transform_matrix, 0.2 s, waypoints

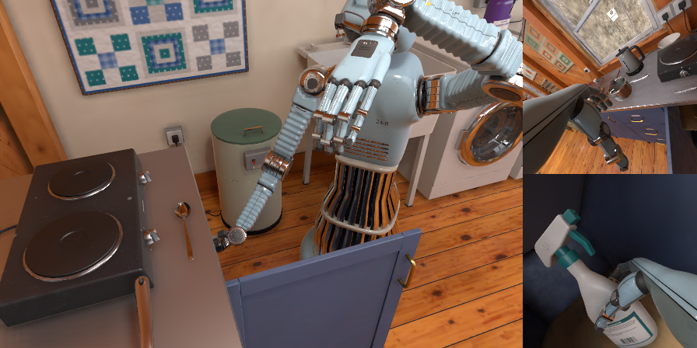R 633 -468 559, 96 6 -26, 6 -100 0, 72, tips 16 37 128, 24 125 128, 7 126 128, -12 125 123, -28 125 107. L 601 33 1185, -1 5 -100, -99 11 2, 108, tips 16 -23 126, 25 -155 127, 6 -155 127, -11 -156 122, -28 -156 103. Camera 1170 176 1512, -70 -38 -60, -46 89 -3
right matrix: 0.261 0.061 0.963 0.633 0.012 -0.998 0.060 -0.468 0.965 -0.005 -0.261 0.559; gripper: 0.072; thumb: 0.016 0.037 0.128; index: 0.024 0.125 0.128; middle: 0.007 0.126 0.128; ring: -0.012 0.125 0.123; little: -0.028 0.125 0.107
left matrix: -0.112 -0.994 -0.010 0.601 -0.993 0.112 0.046 0.033 -0.044 0.015 -0.999 1.185; gripper: 0.108; thumb: 0.016 -0.023 0.126; index: 0.025 -0.155 0.127; middle: 0.006 -0.155 0.127; ring: -0.011 -0.156 0.122; little: -0.028 -0.156 0.103

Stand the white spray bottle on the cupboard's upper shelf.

right matrix: 0.262 0.060 0.963 0.609 0.010 -0.998 0.060 -0.469 0.965 -0.006 -0.262 0.560; gripper: 0.108; thumb: 0.016 0.019 0.125; index: 0.024 0.147 0.127; middle: 0.007 0.147 0.127; ring: -0.012 0.147 0.123; little: -0.028 0.149 0.106
left matrix: -0.196 -0.980 -0.019 0.603 -0.978 0.194 0.075 0.053 -0.069 0.033 -0.997 1.147
